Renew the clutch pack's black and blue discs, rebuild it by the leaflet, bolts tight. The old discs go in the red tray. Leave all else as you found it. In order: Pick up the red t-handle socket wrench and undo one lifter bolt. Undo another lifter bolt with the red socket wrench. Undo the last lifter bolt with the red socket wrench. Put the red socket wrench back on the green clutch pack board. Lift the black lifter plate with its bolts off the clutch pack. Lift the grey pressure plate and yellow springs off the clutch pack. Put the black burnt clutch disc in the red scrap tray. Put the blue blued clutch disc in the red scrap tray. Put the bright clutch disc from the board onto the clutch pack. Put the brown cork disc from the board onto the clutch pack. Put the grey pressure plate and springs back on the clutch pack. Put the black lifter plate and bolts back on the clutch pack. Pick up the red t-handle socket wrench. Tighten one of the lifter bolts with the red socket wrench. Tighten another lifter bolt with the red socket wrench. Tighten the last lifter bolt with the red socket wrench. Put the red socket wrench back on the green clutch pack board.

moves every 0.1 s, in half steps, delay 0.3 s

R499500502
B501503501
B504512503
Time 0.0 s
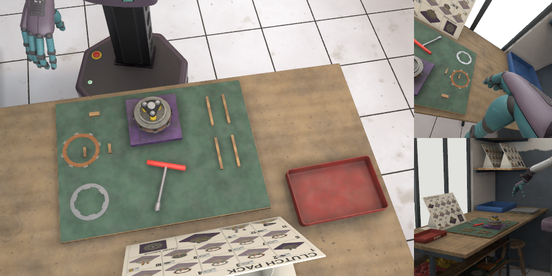C565 R415717415500600500492500400096t515488623i521606624m504606625r487607622l472604602e432637524

B509524505
B513536507
B517545509
B519552511
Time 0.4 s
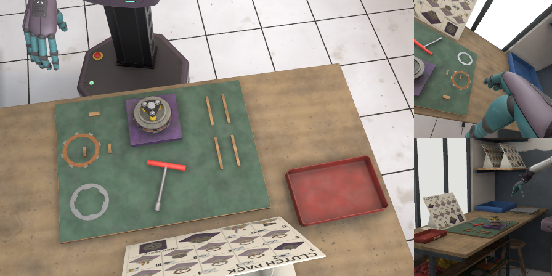C565 R418717414500600500493500400096t515488623i521606624m504606625r487607622l472604602e434637523

B521558513
B522561513
R502498501 B522561513
B521559513
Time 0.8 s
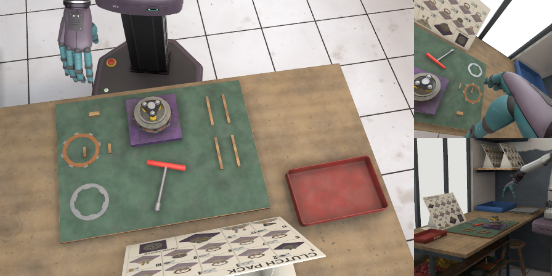C565 R445718403500600500496500400096t515488623i521606624m504606625r487607622l472604602e458637512

B519554512
B517547510
B514538508
B510528506
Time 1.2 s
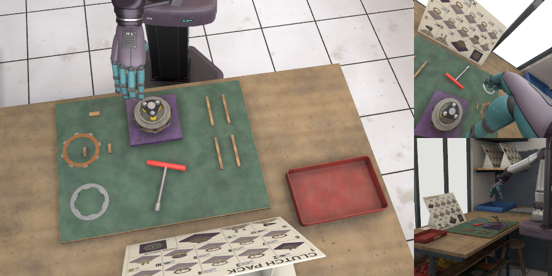C565 R472718393500600500499500400096t515488623i521606624m504606625r487607622l472604602e478637505

B506516504
hold
hold
hold
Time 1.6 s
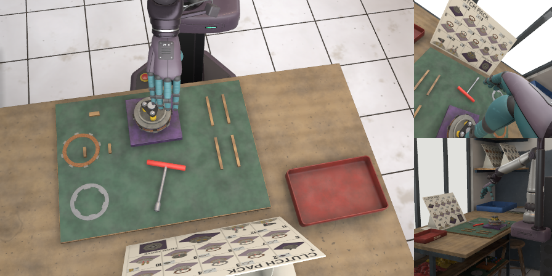C565 R490718388500600500502500400096t515488623i521606624m504606625r487607622l472604602e495637499

hold
hold
hold
hold
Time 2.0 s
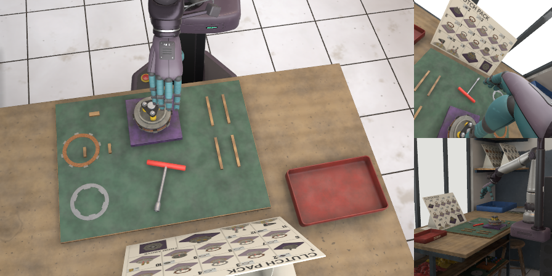C565 R490717388500600500502500400096t515488623i521606624m504606625r487607622l472604602e496637498

hold
R499494502
R499484502e500484500
R499468502e500468500
R499454502e500452500
R499440502e502446501
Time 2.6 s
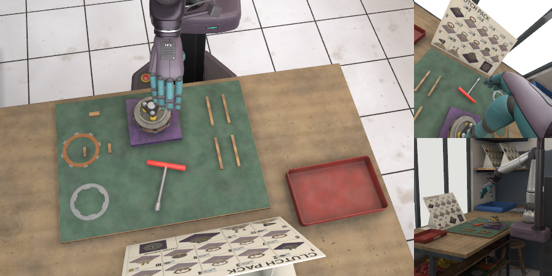C565 R490717388500600500502500400096t515488623i521606624m504606625r487607622l472604602e497637498

R499432502e503444503
R499432502e502444501
R499438502e500444500
R499444502e500444500
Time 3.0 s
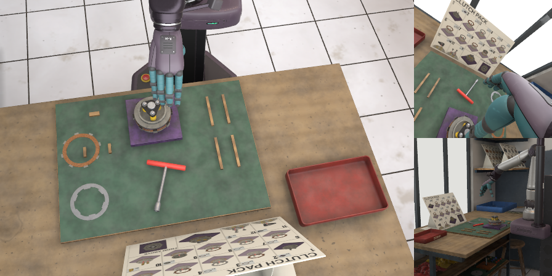C565 R490711388500600500502500400096t515488623i521606624m504606625r487607622l472604602e497631498

R499444502e500444500
R499444502e500444500
R499444502e500444500
R499446502e500444500
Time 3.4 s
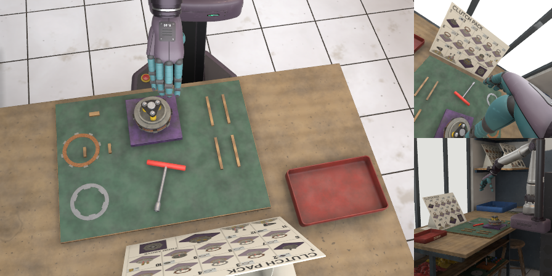C565 R490699388500600500502500400096t515488623i521606624m504606625r487607622l472604602e497619499

R499446502e500444500
R499444502e500444500
R499444502e500444500
R497444503e500444500
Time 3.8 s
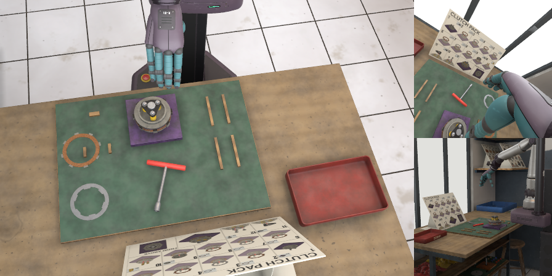C565 R490691388500600500502500400096t515488623i521606624m504606625r487607622l472604602e497613499

R497450503e497444497
R499462502e495450496
R499478502e495466496
Re498484496
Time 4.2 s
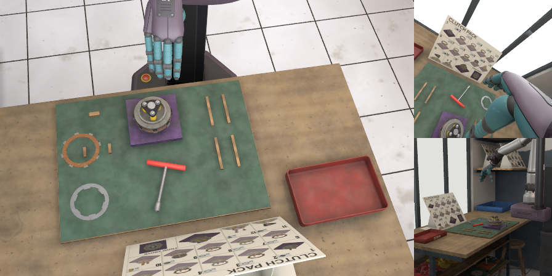C565 R490682388500600500502500400096t515488623i521606624m504606625r487607622l472604602e497603499

hold
hold
hold
hold
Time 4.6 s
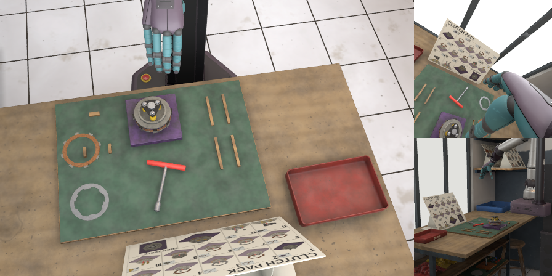C565 R490678388500600500502500400096t515488623i521606624m504606625r487607622l472604602e496597498

Ri499500500m500495500r500499500
Ri497500500m500471496r500482501l500495503
Ri495500500m501446477r501452490l503467506
Ri495500500m502447460r502437461l507440489
Rm502468455r502456449l507442460
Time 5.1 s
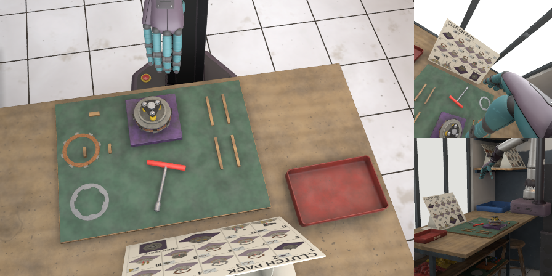C565 R490678388500600500502500400096t515488623i521606624m504605625r487606622l472604602e496597498

Rr501482459l502470454
Rr501498483l500494469
Rm500500496l501501489
Rm500500499r500500496l501500496
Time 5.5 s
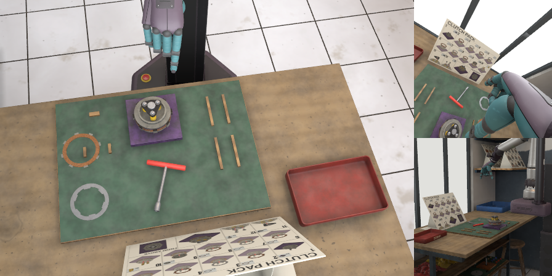C565 R490678388500600500502500400072t515488623i515605624m506546587r489542587l478544592e496597498

Rt500501501i500498501r500500496
R496514492500490500500t500512501i500483499
R494540479500476500500
R489574460500456500500t500514501i500487495
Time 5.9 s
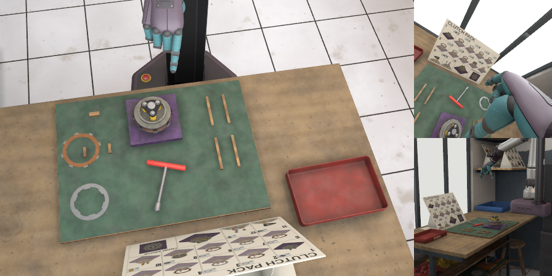C565 R490678388500600500502500400072t515488623i515605624m506544574r490540569l479538561e496597498

R485608443500436500500i501487483
R483630431500422500500t500504497i501489485
R482644425498414499500t500506493i501490489
R482648422498412499500t500510485i501491497e332590333
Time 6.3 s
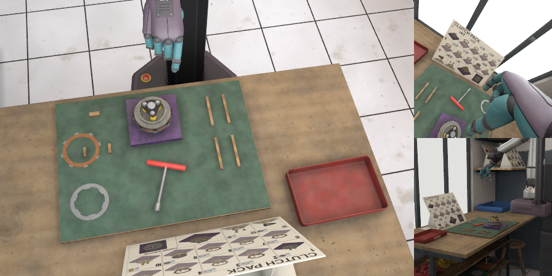C565 R489685384500600501517501402048t515502625i515587621m506544575r490540566l479539560e488597487

R483650421497410497500t500510484i501489500e338618335
R483650421497410497500t501510488i501495500
R483650421497408497500t501510495i500496500
R484648426498412499500t501511499i500498500
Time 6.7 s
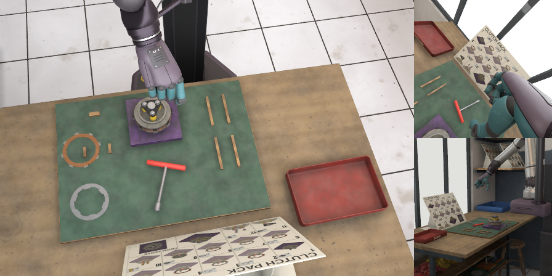C565 R487705373499600501556502417033t516510618i516574608m506544575r490540566l479539560e470604467

R486644433498420499500t500502499i500497499m500500499
R488630448499436502500t501506497i502489495m500500497r500500497l500501498
R494612466499456502500t501502500i500499500m500499500r500500499l500501500
R497596482499476502500i500502501m500500501l500500501
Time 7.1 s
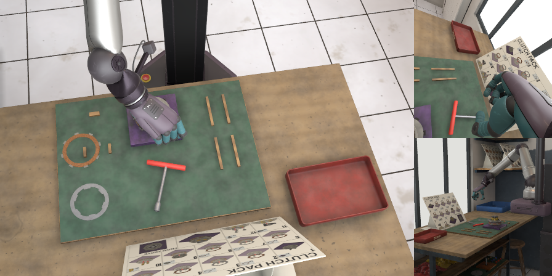C565 R484732358500600500592500460015t517524607i517566608m506544574r490540566l479539560e448635436

R498588493t500501500i499502501l500500501
R498586499500496500500t500501500i500503501r500500501
R499586502
R502584501
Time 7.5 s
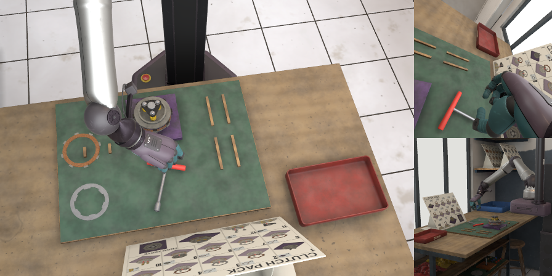C565 R483749352500600500599500483011t517527606i518563607m506543574r490540565l478539559e447649427

R502580501
R503562503
R500536503
hold
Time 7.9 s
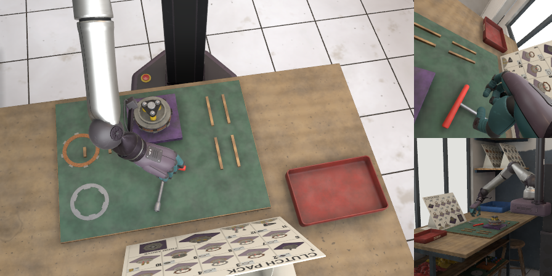C565 R482763352500600501599500485011t517528606i518566608m506544574r490540566l478539559e446660422

hold
hold
hold
hold
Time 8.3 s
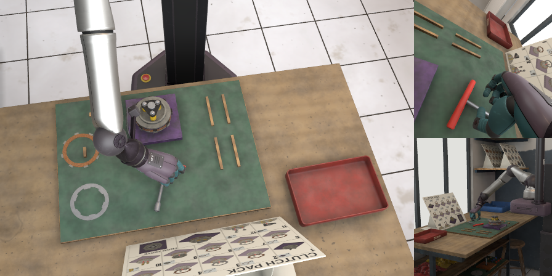C565 R483771352500600500599500485011t517528606i518566608m506544574r490540566l478539559e446665421

hold
R500496503
hold
hold
R500498503
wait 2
R500516500
R500530500
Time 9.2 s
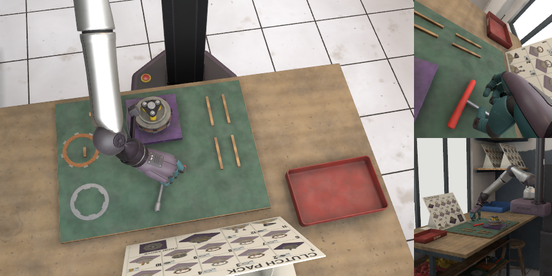C565 R483771352500600500599500485011t517528606i518566608m506544574r490540566l478539559e446665421

R500540500
R500540500
R502534501
R502528501
R502518501
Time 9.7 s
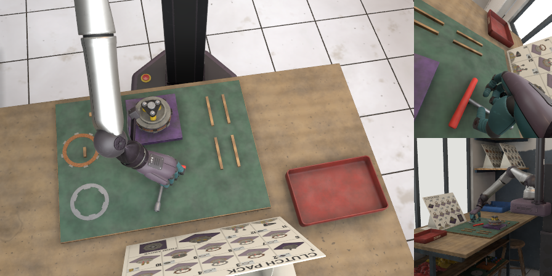C565 R483775351500600500599500485011t517528606i518566608m506544574r490540566l478539559e446668420

hold
hold
Rt500505500i500495500
hold
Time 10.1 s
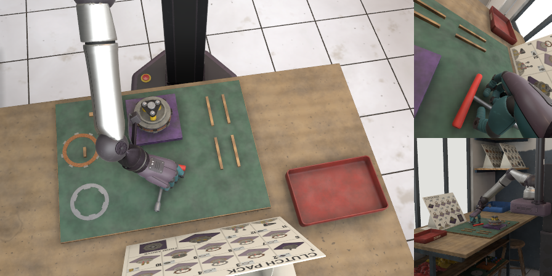C565 R483780351500600500599500485011t517528606i518566608m506544574r490540566l478539559e447672419

Ri500495500
Ri500495500
Rt500501500i500495500
Rt500496500
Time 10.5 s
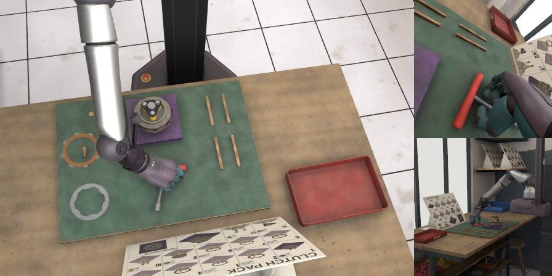C565 R483780351500600500599500485006t517531606i518563608m506544574r490540566l478539559e447672419

Rt500496500i501495500
Ri501495500
hold
hold
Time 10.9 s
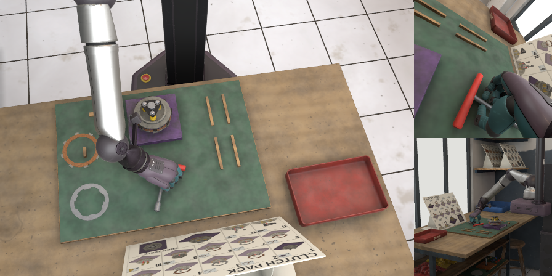C565 R483780351500600500599500485004t517531606i518558608m506544574r490540566l478539559e447672419

Rt500503499i500498499m500500499r500500499
R497500503t500505498i500496497m500500497r500500497l501500497
Rt501506498
Rt501505499i501495498m500500497r500500497
Rm500500497r500500497l501501498
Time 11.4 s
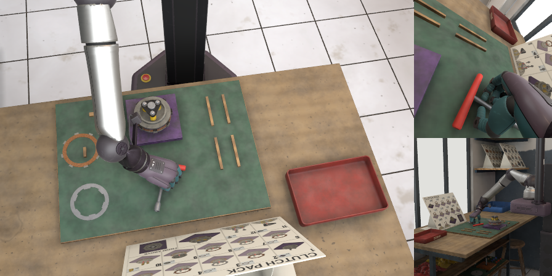C565 R483780351500600500599500485004t517530606i519554608m506544574r490540566l478539559e447672419

Rt500503499i501494498m500500497l501501498
Rm500500497r500500497l500500498
Rm500500497r500500497l500500498
hold
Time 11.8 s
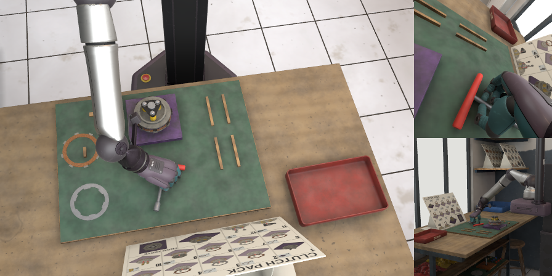C565 R482780351500600500599500485000t518534606i519553608m506544570r490540562l479540556e447672419

Rt500503498m500500497r500501498l500501498
hold
hold
R502492501m500501498r500501499l500501498
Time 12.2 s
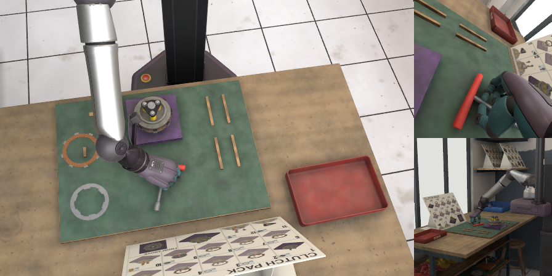C565 R482780351500600500599500485000t518534606i519553608m507544566r490540558l479540553e447672419

R502484501
R502468501
R500452503i501494496r499501499
R500438503
R499432502
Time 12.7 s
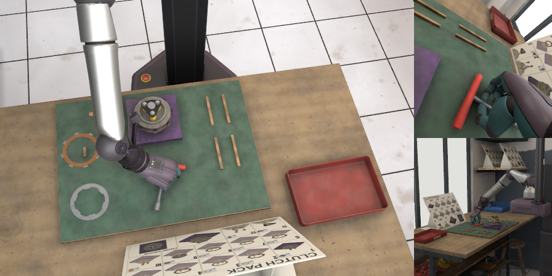C565 R483779351500600500599500485000t518534606i519553608m507545563r490541557l478542551e447672419

R499448502r500501499
hold
hold
R502496501
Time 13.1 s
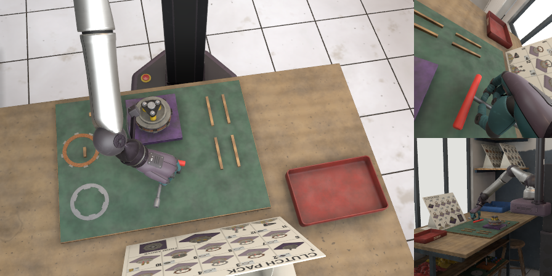C565 R482769351500600500599500485000t518534606i519553608m507545563r490542556l478542551e446664421

hold
hold
R502466501
R500432503500502500500
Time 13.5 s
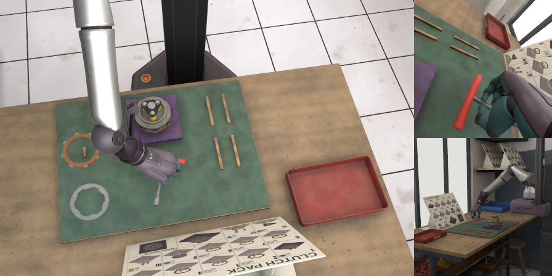C565 R482768351500600500599500485000t518534606i519553608m507545563r490543556l478542550e446663422

R499394504505508497500
R496378507515518494500
R495386512527534489500
R490406515540546484500
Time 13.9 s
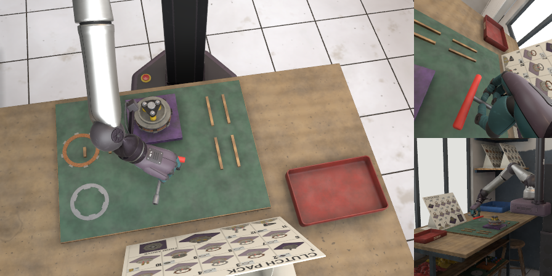C565 R482762351500600500599500485000t518534606i519553608m507545563r490543556l478542550e446660422

R488428521546556479500
R484440526547558475500
R482446534547560469500
R479450540544560466500
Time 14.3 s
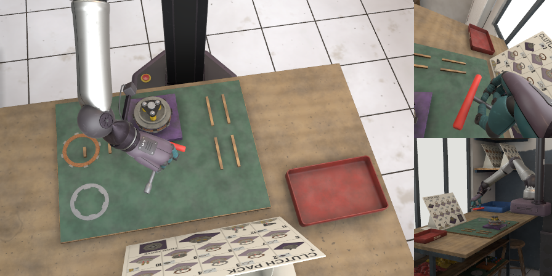C565 R482745354508599515594498466000t518534606i519553608m507545563r490543556l478542550e447649427

R478452544542560462500
R479454547539560460500
R478458552534560456500
R475462558531560453500
